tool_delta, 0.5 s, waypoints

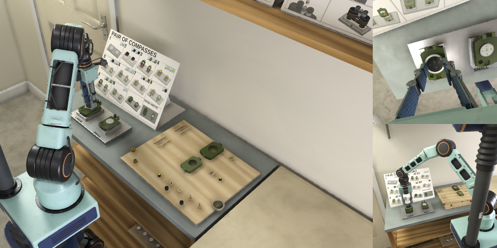R -388 1065 1380, 0 100 0, 72 0 -70, 38. Base. Camera 1147, 1 65 76, 100 -2 0

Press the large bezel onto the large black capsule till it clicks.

R500500512500500500500 B500500500
